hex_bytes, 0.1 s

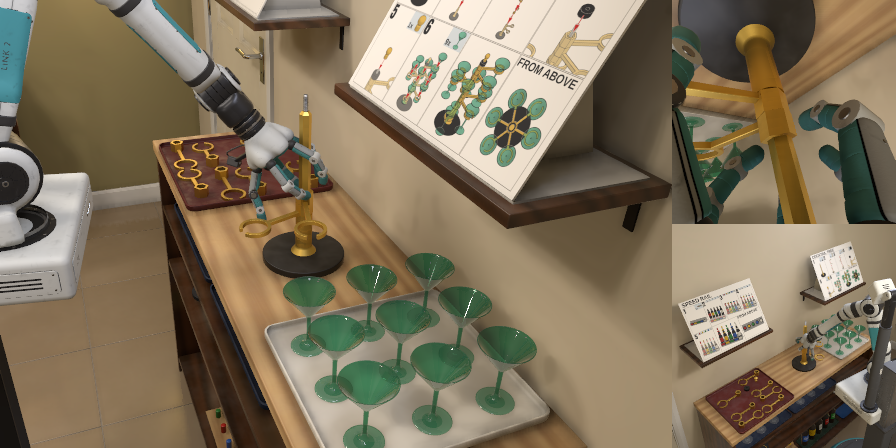R -40 565 1160, 65 76 -1, 75 -63 22, 113, tips 0 -105 136, 31 -7 145, 26 36 146, -23 37 146, -30 -5 146. Base. Camera 1587, 2 49 87, 100 -4 0

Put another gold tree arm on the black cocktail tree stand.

8008008008008008004278007DF7F38008008008008008007DF8017FC800800800800800800
